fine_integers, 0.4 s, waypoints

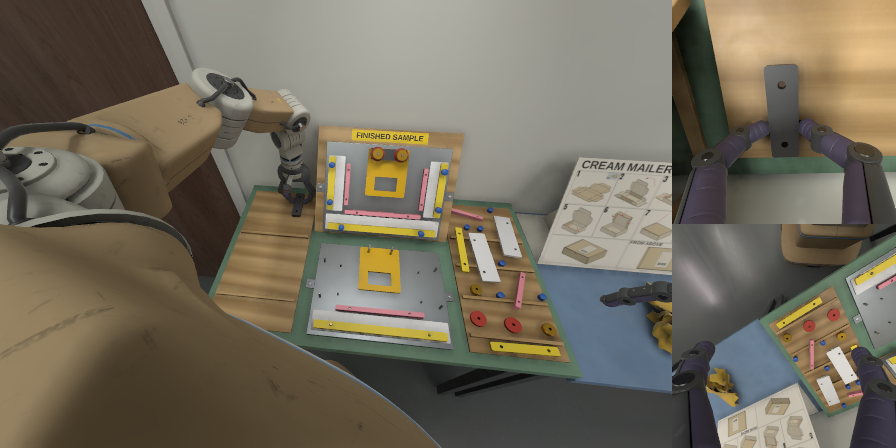R 416 -222 294, 0 0 -100, 0 100 0, 126, tips 0 -74 146, 0 74 147. L 434 508 22, 0 0 -100, -58 82 0, 26, tips 0 22 146, 0 -21 147. Base. Head 40 52. Camera 75 50 631, 47 39 -79, 64 -77 0
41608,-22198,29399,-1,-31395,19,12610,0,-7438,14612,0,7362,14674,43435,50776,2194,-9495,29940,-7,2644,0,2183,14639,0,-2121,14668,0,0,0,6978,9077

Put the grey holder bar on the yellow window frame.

41631,-22203,29389,-3,-31390,9,12610,0,-7436,14613,0,7361,14675,43558,50767,2089,-9483,29933,-46,824,0,1107,14302,0,-703,14161,-5,3,5,6976,9077
